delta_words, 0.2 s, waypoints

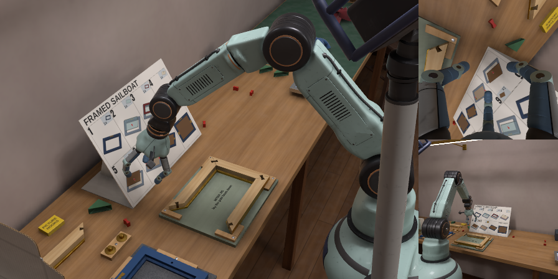R -184 891 1079, -31 95 9, -82 -31 48, 76, tips 0 -46 146, 39 23 146, -40 23 147. Base. Camera 1021, 0 59 81, 100 0 0

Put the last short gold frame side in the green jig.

R right 0i500500500m500500500 B503531500
